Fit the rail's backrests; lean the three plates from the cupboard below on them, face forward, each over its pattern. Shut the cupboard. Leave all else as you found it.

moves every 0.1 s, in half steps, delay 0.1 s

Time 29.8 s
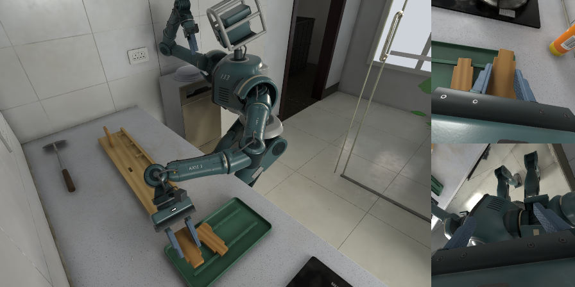C535 R470585559522591466481538591110e427591617 L476654339543566438418500443041e521621403

L473500524495486530500e502496499
L459500539493478544500
L448498549494470556500
L445496556496466563500
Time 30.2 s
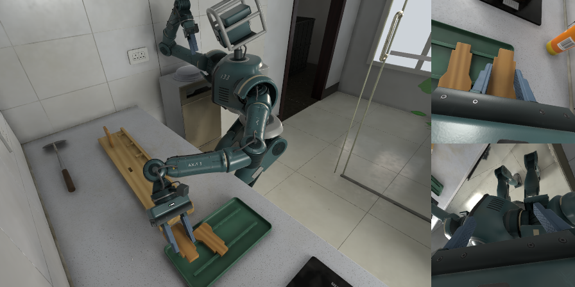C535 R470585559522591466481538591110e427591617 L471654344535571439426482436041e522621403

L444492560498464564500
L449490563501462562500
L450488566505462563500
L454488569507462562500
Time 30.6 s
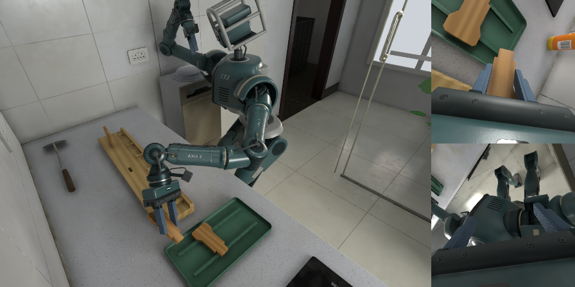C535 R470585559522591466481538591110e427591617 L457652359511583445467451419041e524625403

L458486570510462560500
L462488569512462559500
L466490570516462560500
L468492568518464560500e531518500
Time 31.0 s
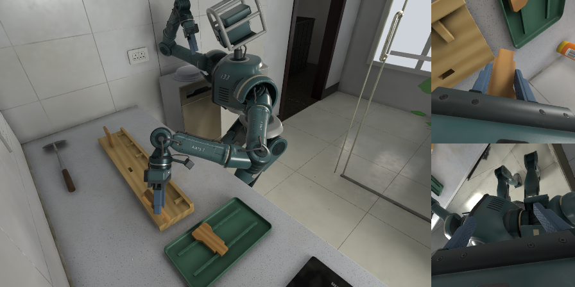C535 R470585559522591466481538591110e427591617 L449650372490586450508451413041e526628404

L471494565520466561500
L472496561523468557500
L475500558523470555500
L480500547519476546500
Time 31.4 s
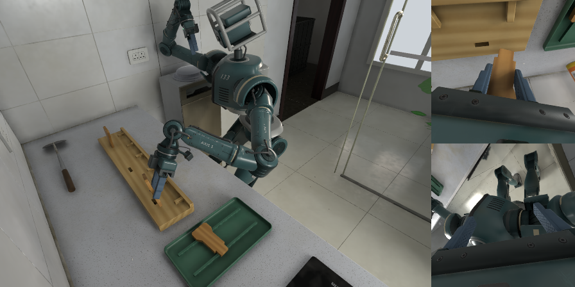C535 R470585559522591466481538591110e427591617 L443648387463582457547476415041e532633404

L485500533514484533500
L491500518510490517500
hold
hold
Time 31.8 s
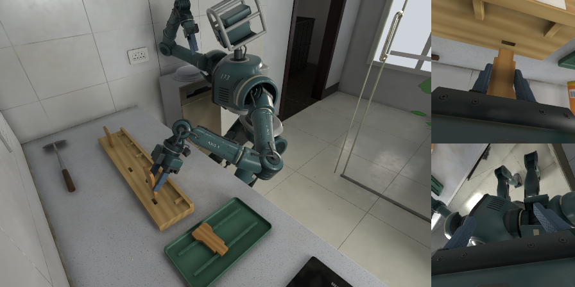C535 R470585559522591466481538591110e427591617 L440648394449576460562500421041e536636405

hold
L498512493
L495524488500502502500
L494526490
